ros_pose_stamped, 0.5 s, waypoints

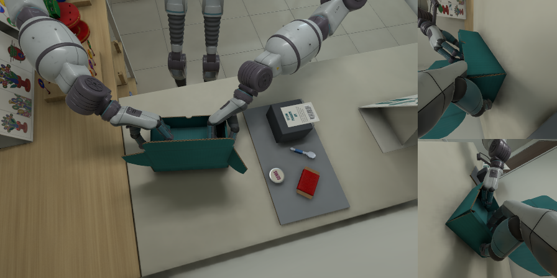R 741 -78 878, 46 24 -85, -11 97 22, 35, tips 22 32 152, 29 88 154, 6 88 154. L 716 152 845, 76 19 -63, -19 98 6, 3, tips 19 -46 152, 28 -70 153, 5 -71 153. Base. Camera 1036 75 1633, -40 2 -92, -4 100 4
right_pose: {position: {x: 0.7412, y: -0.0780, z: 0.8785}, orientation: {x: -0.025, y: 0.962, z: 0.119, w: 0.244}}
right_gripper: {position: 0.0354}
right_thumb: {thumb_x: 0.0219, thumb_y: 0.0325, thumb_z: 0.1524}
right_index: {index_x: 0.0294, index_y: 0.0884, index_z: 0.1537}
right_middle: {middle_x: 0.0058, middle_y: 0.0881, middle_z: 0.1536}
left_pose: {position: {x: 0.7163, y: 0.1516, z: 0.8452}, orientation: {x: -0.073, y: 0.899, z: 0.069, w: 0.426}}
left_gripper: {position: 0.0033}
left_thumb: {thumb_x: 0.0194, thumb_y: -0.0465, thumb_z: 0.1519}
left_index: {index_x: 0.0282, index_y: -0.0699, index_z: 0.1530}
left_middle: {middle_x: 0.0052, middle_y: -0.0705, middle_z: 0.1534}
base: {forward: 0.0000, left: 0.0000, turn_left: 0.000}

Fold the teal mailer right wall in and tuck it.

right_pose: {position: {x: 0.7496, y: -0.0818, z: 0.8601}, orientation: {x: -0.044, y: 0.944, z: 0.039, w: 0.325}}
right_gripper: {position: 0.0304}
right_thumb: {thumb_x: 0.0220, thumb_y: 0.0353, thumb_z: 0.1524}
right_index: {index_x: 0.0294, index_y: 0.0856, index_z: 0.1537}
right_middle: {middle_x: 0.0059, middle_y: 0.0858, middle_z: 0.1536}
left_pose: {position: {x: 0.7164, y: 0.1532, z: 0.8374}, orientation: {x: -0.070, y: 0.896, z: 0.070, w: 0.434}}
left_gripper: {position: 0.0002}
left_thumb: {thumb_x: 0.0247, thumb_y: -0.0735, thumb_z: 0.1409}
left_index: {index_x: 0.0287, index_y: -0.0539, index_z: 0.1465}
left_middle: {middle_x: 0.0060, middle_y: -0.0618, middle_z: 0.1497}
